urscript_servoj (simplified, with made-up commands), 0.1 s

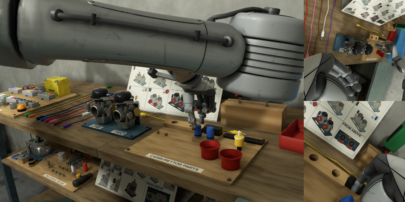R joints 53 60 -54 100 -132 65 -126, 651 -240 888, -1 0 -100, 100 0 -1, 17, tips 15 27 134, 17 74 136, 7 47 80, -11 43 72. L joints 52 65 -42 52 -38 112 -129, 576 360 1159, -58 -80 18, -27 39 88, 22, tips 15 -31 134, 25 -69 136, 6 -70 135, -11 -70 131. Torso joints 729. Base. Camera -33 -636 1204, 74 60 -30, 61 -79 -8
right: servoj([0.9181, 1.0509, -0.9502, 1.7481, -2.3077, 1.1329, -2.1977])
right: rq_move(213)
right: set_thumb([0.015, 0.027, 0.134])
right: set_index([0.017, 0.074, 0.136])
right: set_middle([0.007, 0.047, 0.080])
right: set_ring([-0.011, 0.043, 0.072])
left: servoj([0.9108, 1.1263, -0.7298, 0.9103, -0.6645, 1.9633, -2.2435])
left: rq_move(201)
left: set_thumb([0.015, -0.031, 0.134])
left: set_index([0.025, -0.069, 0.136])
left: set_middle([0.006, -0.070, 0.135])
left: set_ring([-0.011, -0.070, 0.131])
set_torso([0.729])
set_base([0.000, 0.000, 0.0000])

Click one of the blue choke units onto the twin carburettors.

right: servoj([0.9039, 1.0412, -0.9586, 1.7367, -2.3296, 1.1141, -2.1927])
right: set_thumb([0.015, 0.027, 0.135])
right: set_index([0.017, 0.074, 0.135])
right: set_ring([-0.010, 0.043, 0.071])
left: set_thumb([0.015, -0.032, 0.135])
set_base([0.000, 0.000, 0.0002])
